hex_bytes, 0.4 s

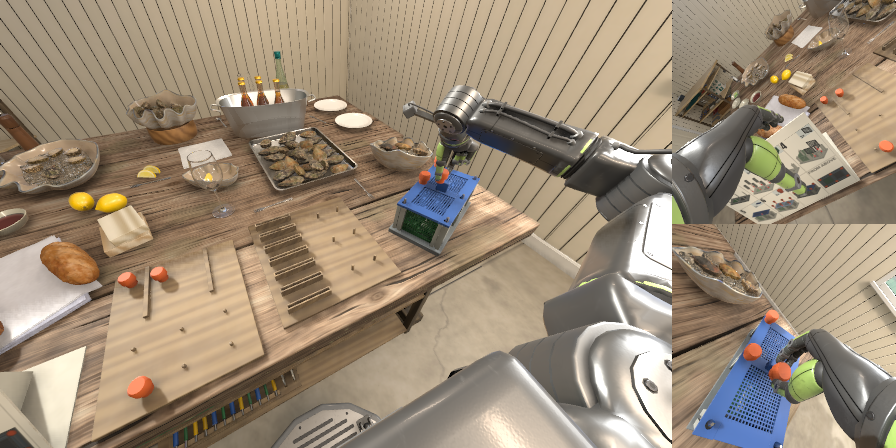R 284 359 553, 3 100 2, 65 -3 76, 24, tips 15 27 124, 24 65 126, 5 66 125, -10 43 56, -22 41 51. L -514 219 47, 0 100 1, 42 1 -91, 96, tips 15 12 123, 21 -106 124, 4 -106 125, -13 -107 122, -28 -104 102. Base. Camera 543, 0 71 71, 100 0 0

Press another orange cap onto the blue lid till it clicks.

629C4683D8087E7AD4E9F80A84D7CD8007D97E98007D87E68008008008008008008048017FE800800800000800800800800800800800800800800800800800800800800800800
